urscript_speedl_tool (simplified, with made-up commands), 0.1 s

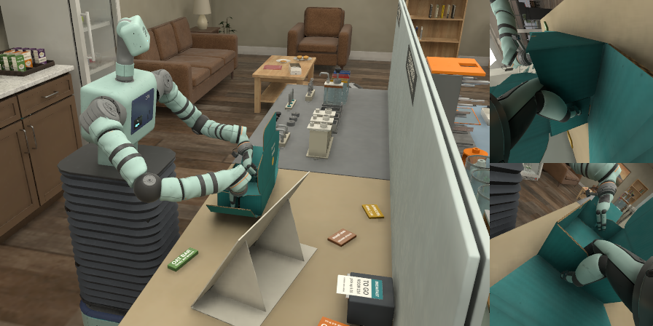R -45 859 1494, -17 98 4, 26 1 97, 1, tips 13 31 104, 17 45 105, 1 45 105. L 56 843 1717, 68 71 -18, 26 0 97, 0, tips 13 -33 104, 18 -42 106, 3 -43 105. Base. Camera 878, 0 41 91, 100 1 0

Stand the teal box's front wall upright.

right: speedl(in_tool([0.010, -0.001, -0.058, 0.00, 0.00, 0.00]), a=5)
right: rq_move(245)
right: set_thumb([0.001, -0.030, -0.005])
right: set_index([0.000, 0.023, 0.001])
right: set_middle([-0.010, 0.013, -0.002])
left: speedl(in_tool([0.000, 0.000, 0.000, 0.00, 0.00, 0.00]), a=5)
left: rq_move(255)
left: set_thumb([0.000, 0.000, 0.000])
left: set_index([0.000, 0.000, 0.000])
left: set_middle([0.000, 0.000, 0.000])
set_base([0.000, 0.000, 0.00])
